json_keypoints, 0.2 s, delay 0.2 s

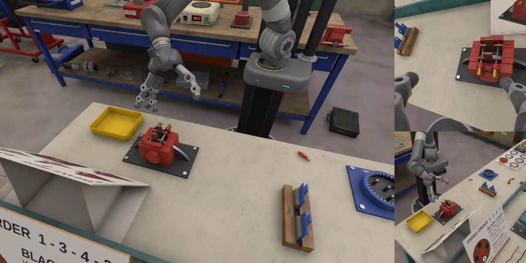R 551 -261 186, 56 47 -68, 26 -88 -39, 137, tips 0 -82 176, 30 125 157, 0 78 179, -30 125 156. Base. Camera 1037 27 610, -64 -27 -72, -38 92 0
{"arm": {"points": [483.6, -316.7, 267.9, 530.7, -191.6, 216.3, 571.6, -330.0, 155.6], "thumb": [0.0, -81.6, 176.4], "index": [30.3, 125.1, 156.5], "middle": [0.0, 78.3, 178.6], "ring": [-30.3, 125.1, 156.5]}, "base": [0.0, 0.0, 0.000]}

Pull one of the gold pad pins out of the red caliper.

{"arm": {"points": [492.9, -353.8, 249.6, 552.1, -246.5, 190.5, 569.9, -362.0, 137.8], "thumb": [0.0, -69.9, 176.0], "index": [30.3, 124.5, 156.7], "middle": [0.0, 59.7, 178.0], "ring": [-30.3, 124.5, 156.7]}, "base": [-0.1, 0.0, 0.000]}
